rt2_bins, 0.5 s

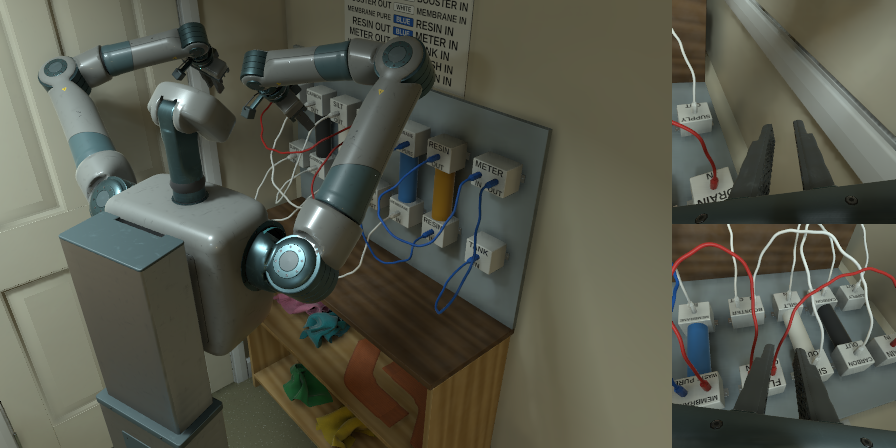R 538 69 492, 71 4 -70, 32 87 37, 24. L 642 468 494, 61 37 -70, -13 92 38, 24. Base. Camera -621 -749 1042, 72 46 -52, 52 -85 -2

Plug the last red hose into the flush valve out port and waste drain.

0 124 130 129 128 128 128 207 128 128 128 128 128 128 207 128 128 128
